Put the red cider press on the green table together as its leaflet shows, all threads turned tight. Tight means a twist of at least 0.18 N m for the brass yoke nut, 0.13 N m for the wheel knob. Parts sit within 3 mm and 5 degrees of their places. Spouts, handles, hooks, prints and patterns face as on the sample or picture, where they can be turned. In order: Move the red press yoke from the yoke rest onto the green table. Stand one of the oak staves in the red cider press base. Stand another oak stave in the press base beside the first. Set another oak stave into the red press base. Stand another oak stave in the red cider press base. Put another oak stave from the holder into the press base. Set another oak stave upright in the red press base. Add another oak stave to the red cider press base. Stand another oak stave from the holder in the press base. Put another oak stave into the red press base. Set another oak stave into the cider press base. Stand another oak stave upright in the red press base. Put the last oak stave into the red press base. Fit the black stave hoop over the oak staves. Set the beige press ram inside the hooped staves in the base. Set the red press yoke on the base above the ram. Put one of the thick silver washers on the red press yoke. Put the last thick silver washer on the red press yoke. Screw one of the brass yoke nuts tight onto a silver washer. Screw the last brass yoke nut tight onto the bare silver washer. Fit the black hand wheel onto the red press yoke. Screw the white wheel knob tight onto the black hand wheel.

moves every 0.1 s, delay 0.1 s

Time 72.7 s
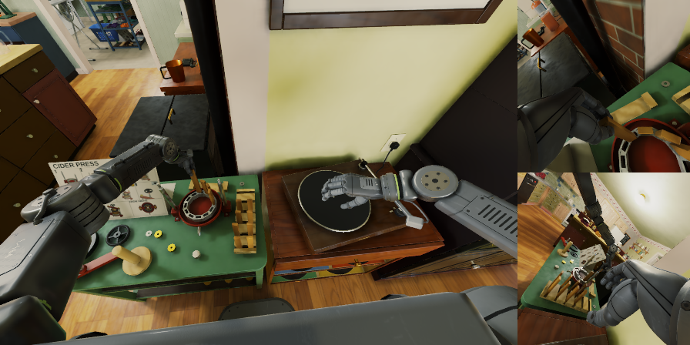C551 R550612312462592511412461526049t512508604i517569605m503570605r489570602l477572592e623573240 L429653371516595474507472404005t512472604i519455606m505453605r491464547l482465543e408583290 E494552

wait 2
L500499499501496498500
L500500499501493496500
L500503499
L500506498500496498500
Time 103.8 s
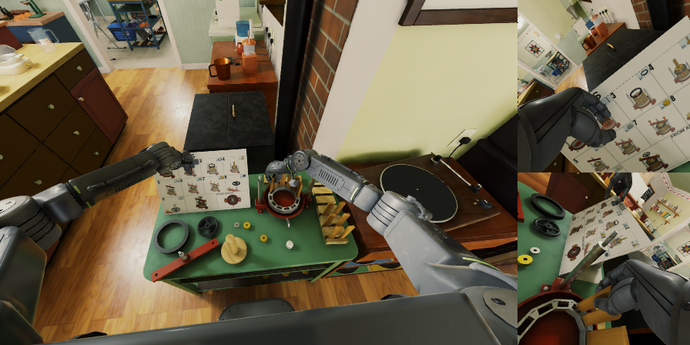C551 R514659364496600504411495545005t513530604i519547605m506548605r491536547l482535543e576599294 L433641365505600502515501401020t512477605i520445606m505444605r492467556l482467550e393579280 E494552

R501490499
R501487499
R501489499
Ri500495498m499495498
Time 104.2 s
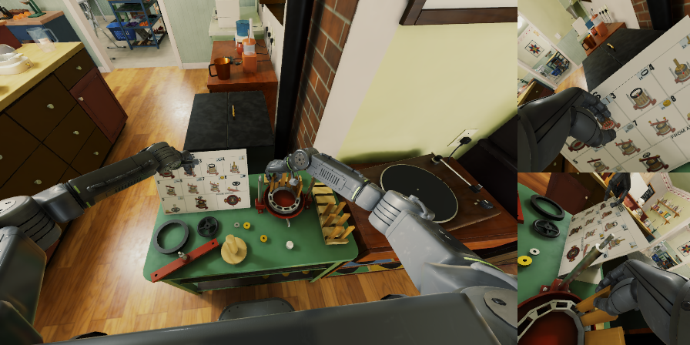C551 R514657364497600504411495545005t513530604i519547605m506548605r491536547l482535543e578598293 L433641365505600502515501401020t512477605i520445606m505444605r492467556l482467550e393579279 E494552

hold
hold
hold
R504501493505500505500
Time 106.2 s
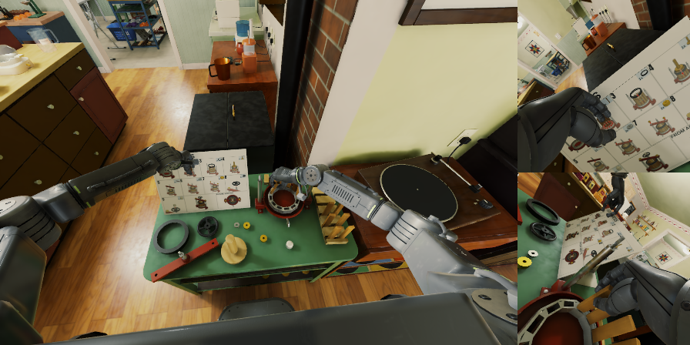C551 R516660359485598515413480546005t513530604i520547605m505548605r491536547l482535543e585603285 L433641365505600502515501401020t512477605i520445606m505444605r492467556l482467550e392579280 E494552

R491498511488500489500
R494499507492500493500
R496501504
R498509502
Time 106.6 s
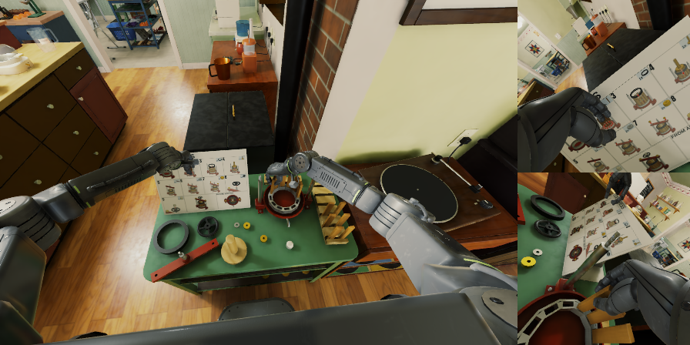C551 R514659362497600500412497547005t513530604i520547605m505548605r491536547l482535543e577599293 L433641365505600502515501401020t512477605i520445606m505444605r492467556l482467550e393579279 E494552

R499517501
R500516500
hold
hold
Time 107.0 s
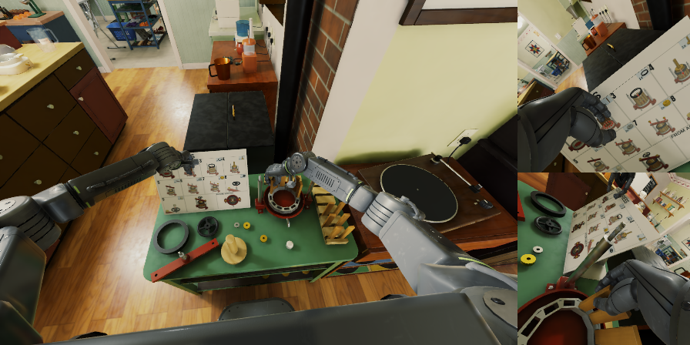C551 R513664363498600499412499547005t513530604i520547605m505548605r491536547l482535543e573600294 L433641365505600502515501401020t512477605i520445606m505444605r492467556l482467550e392579280 E494552

hold
hold
Rt502509497i499495499m500496499
R500500499t501503499i500498499m500499499
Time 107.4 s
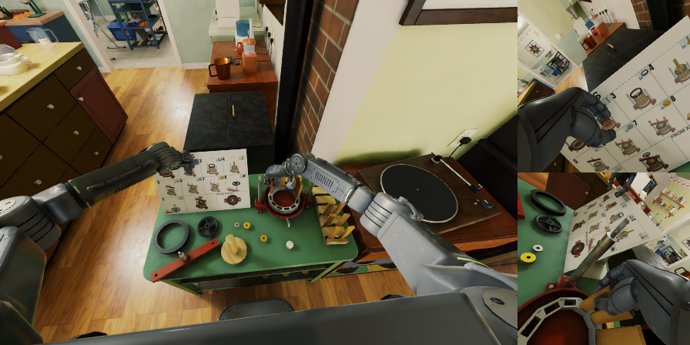C551 R513665363498600499412499547006t513530604i520547605m505548605r491536547l482535543e573601294 L433641365505600502515501401020t512477605i520445606m505444605r492467556l482467550e392579280 E494552

Rt500499500i500501500m500501500
R500500499t500499500
Rt500498500i500502500m500502500
Rt500498500i500503500m500503500
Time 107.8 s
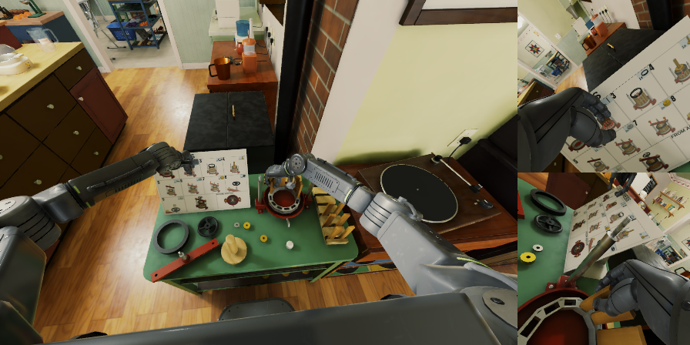C551 R513665363498600499412499547009t513528604i520549605m505550605r491536547l482535543e573601294 L433641365505600502515501401020t512477605i520445606m505444605r492467556l482467550e393579280 E494552

Rt500495500i500506500m500505500r500499501l500500501
Rm500505500r500500503
Rr500499504l500499503
Rr500497504l501497504
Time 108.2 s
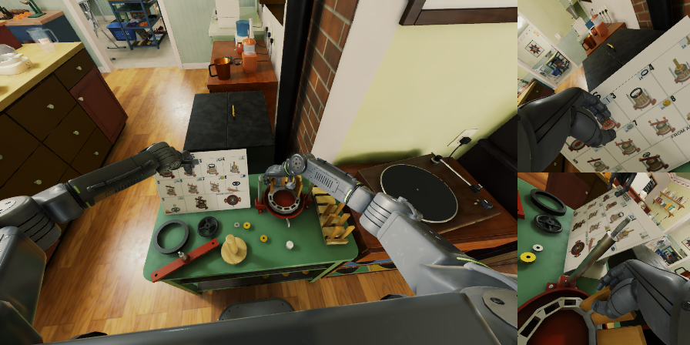C551 R513665363498600499412499547018t513523604i520554605m505555605r491536549l481535543e573601294 L433641365505600502515501401020t512477605i520445606m505444605r492467556l482467550e393579280 E494552

R501491499r500498505l501498505
R501478499500501500500e510490504
R505462496500505500500t500498500i499503500m500502500r500501503
R513451489500511500500r500500502l500500501
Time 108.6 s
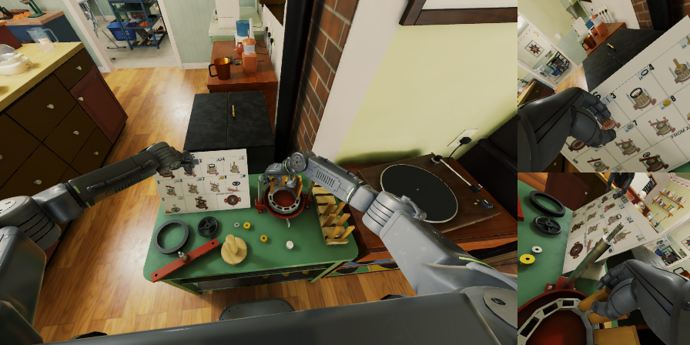C551 R514661363498600499412499548020t513523604i520555605m505556605r491534554l482532549e574600294 L433641365505600502515501401020t512477605i520445606m505444605r492467556l482467550e393579280 E494552

R526454480500517499500i500502500l500500501
R541468470500521499500
R551486464500522500500
R557500461500522500500
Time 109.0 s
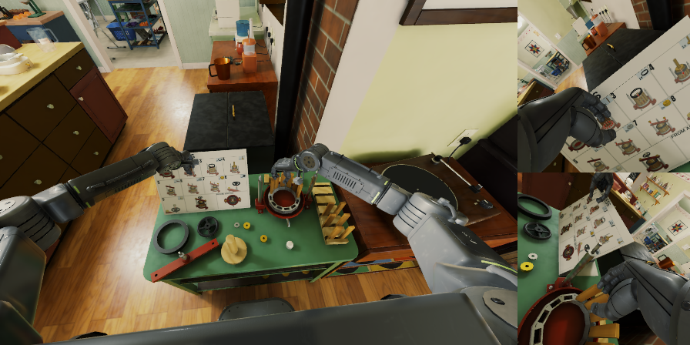C551 R523648357499600500423499564024t513521604i520558605m505557605r491534556l482532550e588595289 L433641365505600502515501401020t512477605i520445606m505444605r492467556l482467550e393579279 E494552

R560509463500522500500
R562513467500522499500
R564514473500522499500
R566514480500522499500
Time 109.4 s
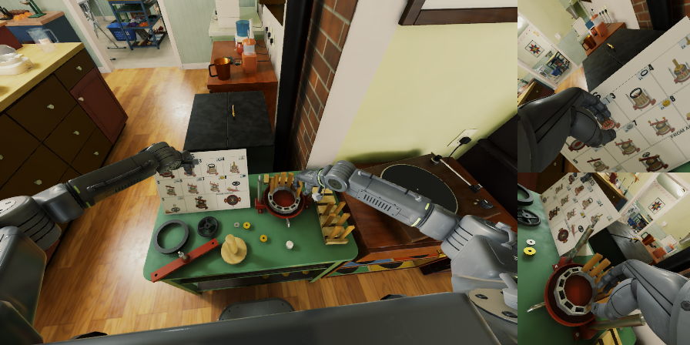C551 R542650345499600501441499581024t513521604i520558605m505557605r491534556l482532550e604592275 L433641365505600502515501401020t512477605i520445606m505444605r492467556l482467550e392579280 E494552

R568514486500521499500
R570514492500521499500
R567513495500521499500
R561511497500519499500
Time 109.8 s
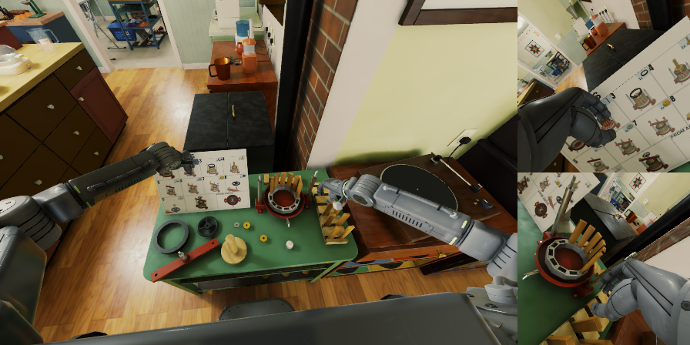C551 R564655341500600501463499593024t513521604i520558605m505558605r491534556l482532550e614586263 L433641365505600502515501401020t512477605i520445606m505444605r492467556l482467550e392579280 E494552

R550509498500516499500
R537507499500512499500
R524504499500508499500
R513502499
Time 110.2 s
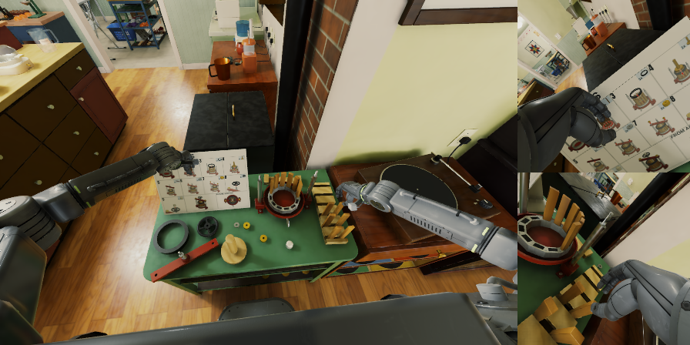C551 R580658341500600500480500598024t513521604i520558605m505558605r491534556l482532550e617582258 L433641365505600502515501401020t512477605i520445606m505444605r492467556l482467550e392579280 E494552

hold
hold
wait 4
R498499499
hold
